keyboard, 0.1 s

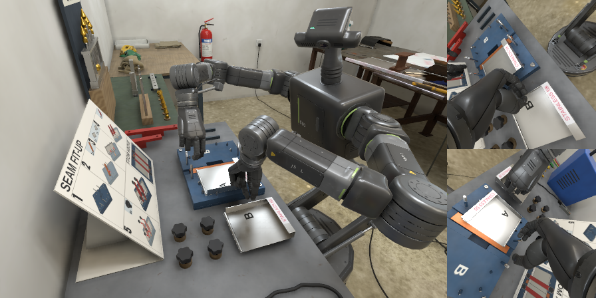R -85 428 653, -14 97 18, 34 22 -91, 40, tips 15 19 124, 23 74 125, 6 74 125, -10 41 65, -22 39 59. L 87 488 510, 11 94 -31, 30 -33 -90, 0, tips 16 -41 122, 23 -57 124, 6 -57 123, -10 -40 63, -21 -39 57. Base. Camera 1353, 1 55 84, 100 -2 0

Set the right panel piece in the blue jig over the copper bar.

R> a19 w13 k1 q1 j1 x1 L> f1 z12 thumb -1 5 2 index 1 -3 1 middle 0 -3 1 ring 0 0 1 little 0 0 1
